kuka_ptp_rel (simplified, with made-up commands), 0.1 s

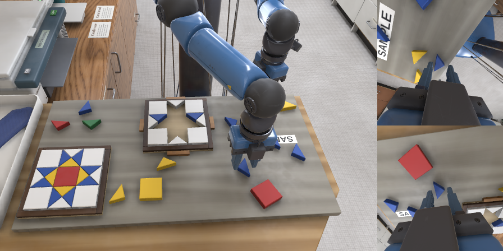R joints -32 41 50 0 -91 25, 574 97 60, 0 0 -100, 13 -99 0, 36. L joints -8 -16 127 0 -111 -60, 322 183 60, 0 0 -100, -93 -38 0, 37. Torso joints 759. Base. Camera 957 -54 669, -63 2 -77, 0 100 2

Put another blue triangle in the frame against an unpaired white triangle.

R: PTP_REL {A1 -0.05, A2 -0.10, A3 -0.48, A4 -0.01, A5 0.57, A6 0.05}
